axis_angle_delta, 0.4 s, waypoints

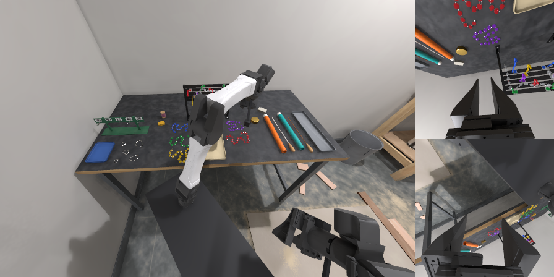R 246 -26 949, 12 60 -79, -56 70 44, 75. L 531 442 1061, 49 53 -69, -73 69 2, 26. Camera 1 63 1505, 40 54 -74, 80 -60 0

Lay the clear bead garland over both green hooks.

done
